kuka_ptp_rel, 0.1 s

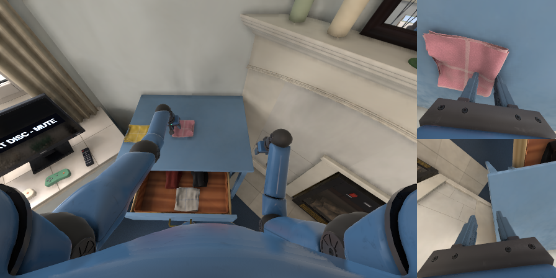R joints 10 3 116 3 -104 -9, 488 -275 288, 27 0 -96, 0 100 0, 44. L joints 2 45 34 7 -62 -3, 728 212 193, 29 -10 -95, 0 99 -11, 36. Torso joints 679. Base. Head 0 56. Camera 100 1 988, 56 0 -83, 0 -100 0

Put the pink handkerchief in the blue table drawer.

L: PTP_REL {A1 -0.08, A2 0.12, A3 -0.31, A4 0.00, A5 0.19, A6 0.06}
L: GRIP(29.6)
